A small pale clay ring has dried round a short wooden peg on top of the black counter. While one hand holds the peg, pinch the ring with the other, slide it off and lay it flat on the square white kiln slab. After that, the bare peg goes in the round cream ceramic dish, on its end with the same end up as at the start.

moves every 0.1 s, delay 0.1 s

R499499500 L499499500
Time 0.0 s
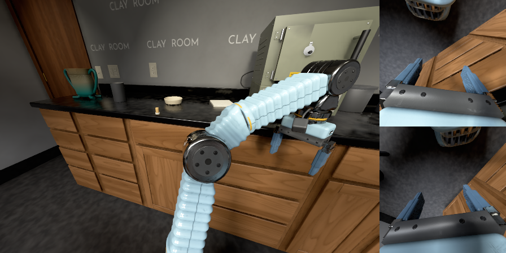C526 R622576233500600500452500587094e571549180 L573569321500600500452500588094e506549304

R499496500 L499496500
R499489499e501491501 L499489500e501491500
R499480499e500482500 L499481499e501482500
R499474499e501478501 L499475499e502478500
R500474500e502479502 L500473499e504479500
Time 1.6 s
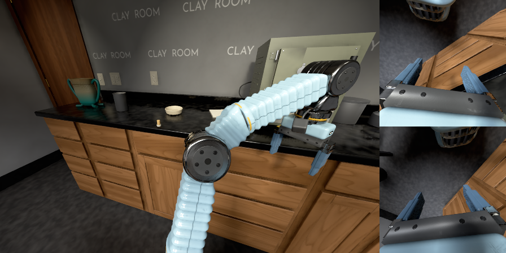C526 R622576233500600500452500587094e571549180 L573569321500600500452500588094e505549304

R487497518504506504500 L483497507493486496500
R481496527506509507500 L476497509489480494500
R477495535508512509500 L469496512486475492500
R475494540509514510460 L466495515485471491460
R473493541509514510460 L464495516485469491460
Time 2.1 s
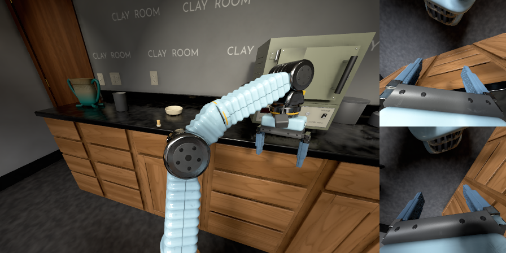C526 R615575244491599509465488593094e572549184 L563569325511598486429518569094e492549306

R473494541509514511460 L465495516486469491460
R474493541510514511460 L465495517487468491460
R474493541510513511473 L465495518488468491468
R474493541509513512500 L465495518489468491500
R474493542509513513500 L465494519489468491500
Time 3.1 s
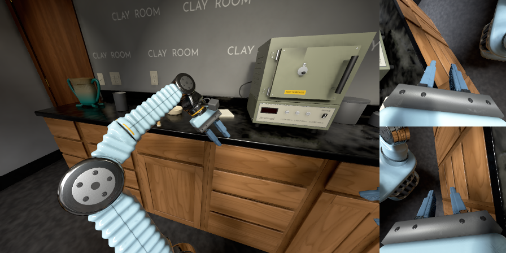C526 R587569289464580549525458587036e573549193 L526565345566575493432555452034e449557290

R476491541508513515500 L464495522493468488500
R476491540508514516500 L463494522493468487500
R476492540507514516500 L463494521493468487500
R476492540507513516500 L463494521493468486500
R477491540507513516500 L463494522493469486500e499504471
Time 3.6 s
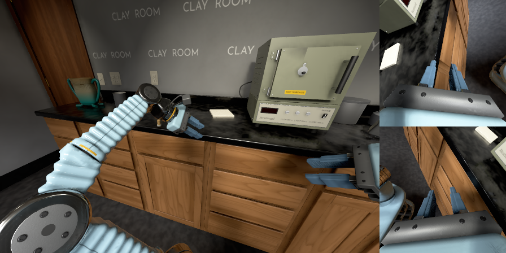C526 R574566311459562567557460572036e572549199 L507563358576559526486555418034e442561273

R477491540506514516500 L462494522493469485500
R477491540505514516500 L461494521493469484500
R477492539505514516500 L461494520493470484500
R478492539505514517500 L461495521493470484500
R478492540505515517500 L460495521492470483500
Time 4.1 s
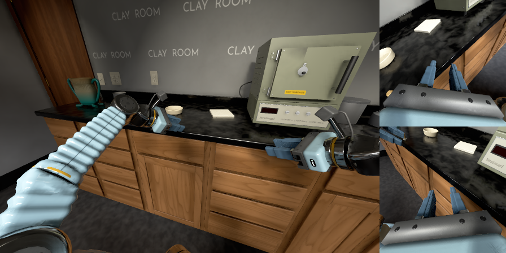C526 R561562332461543582582475552036e569550207 L486560370566544561548538421034e445562259

R478492540504515516500 L460495520492471482500
R478492539504513514500 L459496520493474483500
R479493538503510511500 L459497520493478485500
R482494533502506507500 L462497517495484490500
R485495525502503503500 L468497514497489494500
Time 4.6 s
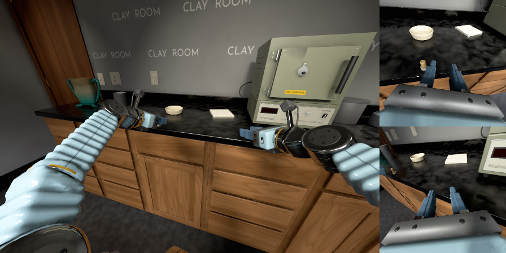C526 R549559354472529591595498530036e561552221 L464559381542538582587506452034e455556256

R491496515 L479497509e497499510
R494497507501501500500 L489497504500498499500e494501507
R498497502 L496498501
hold
L500498499
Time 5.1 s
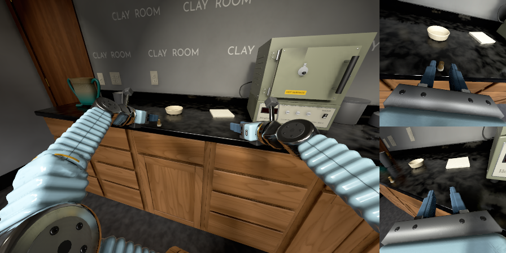C526 R544558362474527593596500528036e557555228 L454559385536538585592500461034e455555261

hold
hold
hold
R500498498 L500498498
R500497498 L500497498
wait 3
L502502504
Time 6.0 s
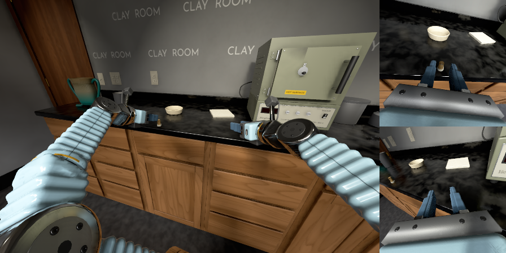C526 R544557361474527593596500527036e557555228 L454558385536538585592500461034e455555260

L505507510
L507513516
L508515519
L508512518
L506507513
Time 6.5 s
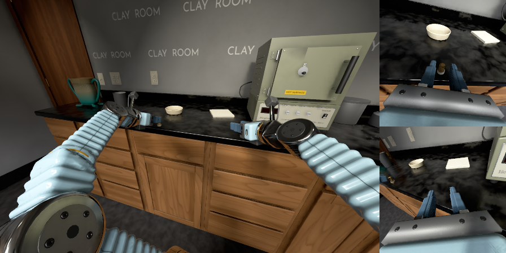C526 R544557361474527593596500527036e557555228 L457564392536538585592500461034e454555265

R500498498 L504503507
L502500503
hold
hold
L500498499500500500466
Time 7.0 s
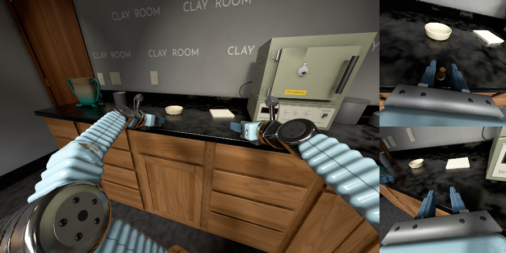C526 R544557361474527593596500527036e557555228 L459566396536538585592500461034e454554268

hold
hold
hold
hold
L501498498500501500500
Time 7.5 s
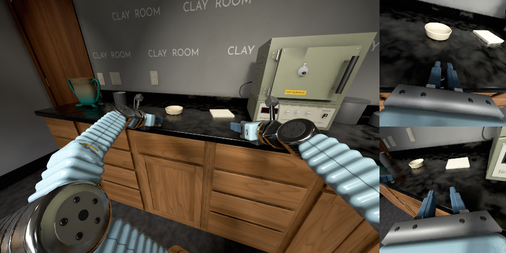C526 R544557361474527593596500527036e557555228 L459566396536538585592500461015e454554269

L505498497500502500500
L513497496501504500500
L521497494501506500500
L530498492500508500500
L537498490500510500500
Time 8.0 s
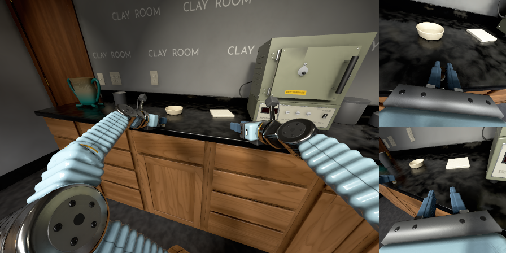C526 R544557361474527593596500527036e557555228 L466566395542537583589500455015e453555268

L541498489500512500500
L542498489500512499500
L542499489500512499500
L542498489500512500500
L542498489500513500500
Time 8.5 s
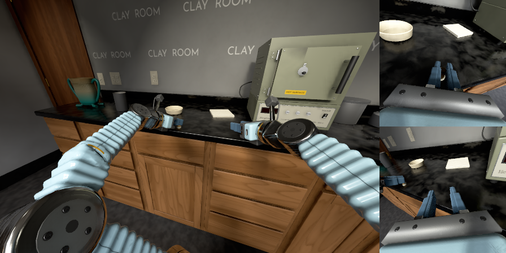C526 R544557361474527593596500527036e557555228 L488566390558537572578500437015e452555268

L542498489500512500500e495502511
L542498489500512500500
L541498489500512500500
L541498489500512500500
L541498489500512499500
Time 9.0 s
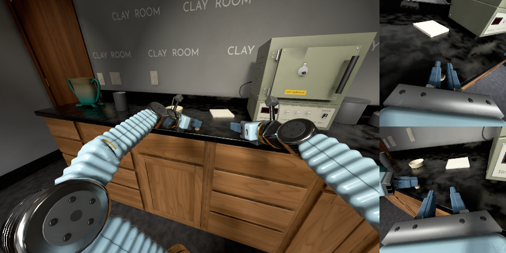C526 R544557361474527593596500527036e556555228 L511566385573538557562500421015e451556273

L541498489500512499500
L540498489500512500500
L539498489501511500500
L537498489501511500500
L533498490500509500500
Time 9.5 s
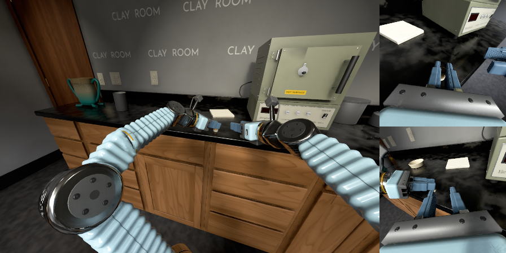C526 R544557361474527593596500527036e556555228 L532566380583538541544500410015e453554282

L526499493500507500500
L517499495500505499500
L509499496500503499500
hold
L501498498500501500519
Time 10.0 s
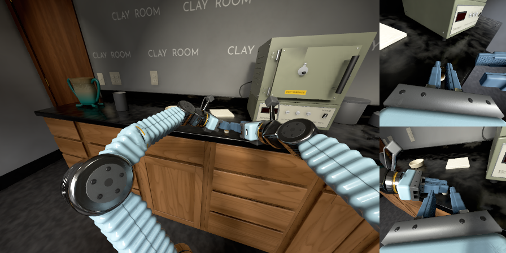C526 R544557361474527593596500527036e556555228 L543566378587537532534500406015e456554288

hold
hold
hold
L498498499
L494496497
R500499499 L488494495
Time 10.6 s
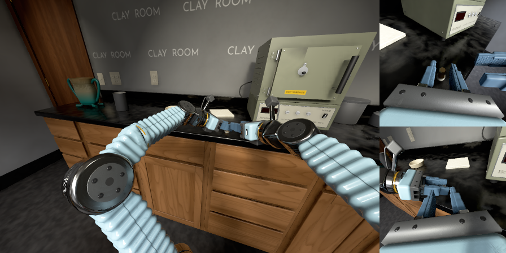C526 R544557361474527593596500527036e556555228 L543566377587537531534500406034e456554288

R499499504 L479492491
R497500510 L471493489501500499500
R496500515 L469495488501500498500e480510485
R496500517 L471497489501500498500
R497500511 L482498493
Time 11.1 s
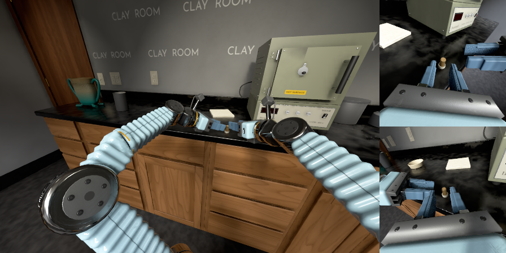C526 R543558366473527593596500528036e555557233 L531564373588536532534500406034e449556282

R499499504 L492499496500500499500
hold
hold
hold
hold
hold
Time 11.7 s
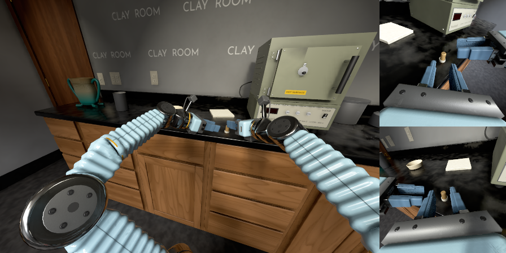C526 R543558369474527593596500527036e554559236 L526564372588534532534500406034e446558279

R499498499
hold
R499498498
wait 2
R498502505 L500499499
R496507511 L501500499
R494510516 L501501500
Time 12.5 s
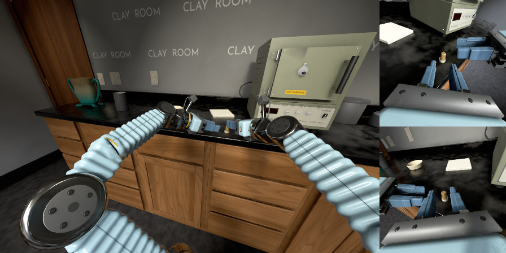C526 R543559370474527593596500527036e554560237 L527564372588534532534500406034e446558279

R494509517 L501502499
R495507514 L502502499
R497503509 L502502499
R499499503
L500500499
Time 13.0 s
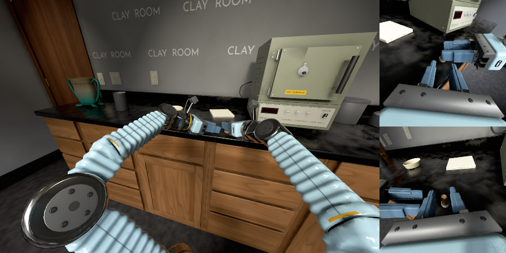C526 R540564378474527593596500528036e552566245 L528566372588534532534500406034e446558280

hold
R500498499500500500464
hold
hold
hold
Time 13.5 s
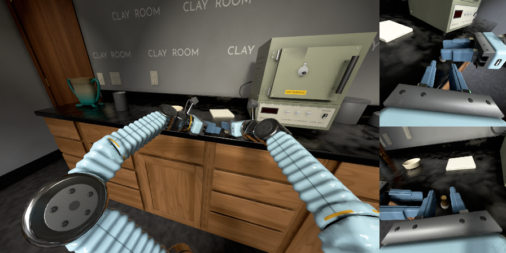C526 R540564378474527593596500528036e552567246 L528566372588534532534500406034e446558280

hold
hold
hold
hold
R500498499500500502500 L501498499
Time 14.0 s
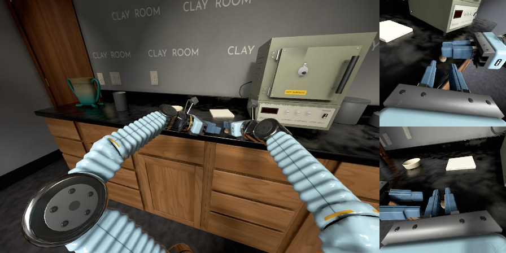C526 R540564378474527593596500528015e552567246 L528566372588534532534500406034e446558280

R501498499499500505500 L504499500
R503497499497500509500 L508501501
R504497500495500513500 L511502502
R504497500495500515500 L513502503
R504498501495500515500 L513502503
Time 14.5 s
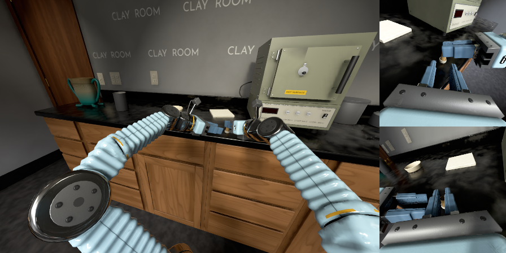C526 R541563378470528591595514527015e553569248 L531567373588534532534500406034e447558281

R503498500496500512500 L510502502
R502498500498500507500 L505500501
hold
hold
L500498499
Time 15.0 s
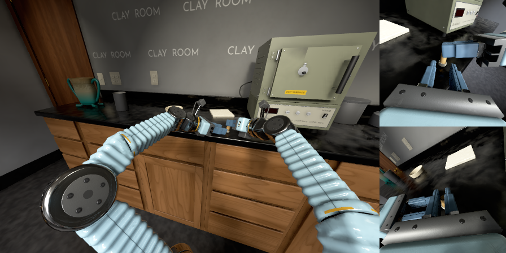C526 R543563379465527590591532526015e555572251 L535569375588534532534500406034e449557284

R499499498500500500500
hold
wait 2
L503499500
L508499502
R500498499 L512499503
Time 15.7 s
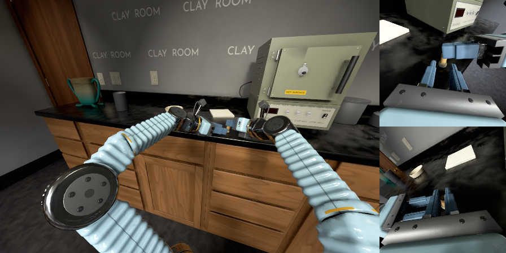C526 R542563379465527590591532526015e555572251 L536569375588534532534500406034e449557284

L513499503
L511499503
L508499502
L504498500
hold
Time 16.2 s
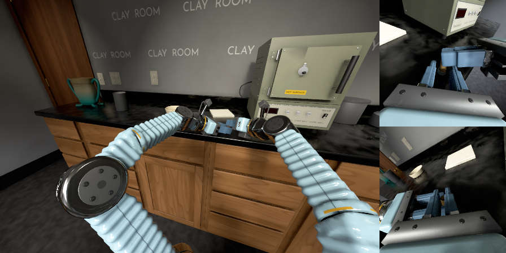C526 R543563379465528590591532526015e555572251 L542569377588534532534500406034e453555288

hold
L499499499500500500486
hold
hold
hold
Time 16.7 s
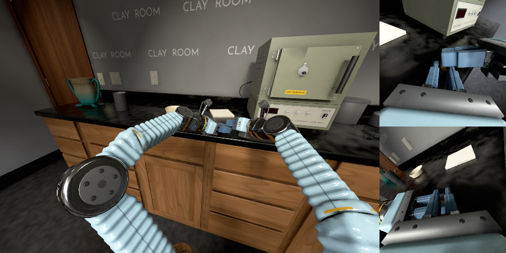C526 R543563379465528590591532526015e555572251 L542569377588534532534500406022e453555288

L500498498
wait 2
R500497497 L500496498
R500494496 L500493496
R501491494 L501491494
R501490494 L501490494
R501491495 L500492495
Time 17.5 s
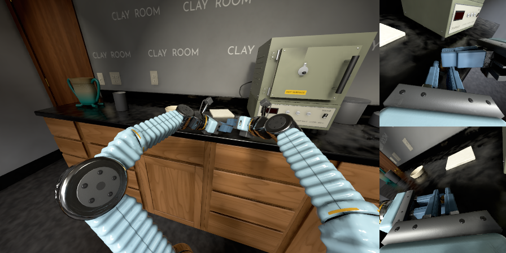C526 R543561378465528590591532526015e555572250 L543567376588534532534500406022e453555287

R500494496 L499496496
L499500497
L498503498
L498504498
L497503498
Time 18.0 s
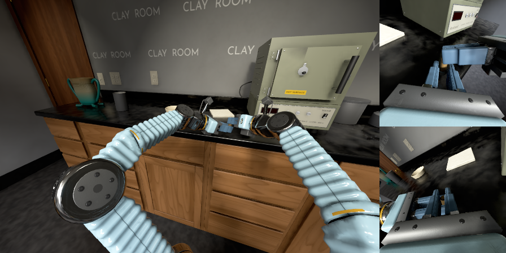C526 R543559377465528590591532526015e555571250 L542567375588534532534500406022e452555286

L492499496
R500498498 L487495495
R501496493 L484489495
R502495488500500499500 L485485499501499500500
R500496489501501495500 L492486515501497500500
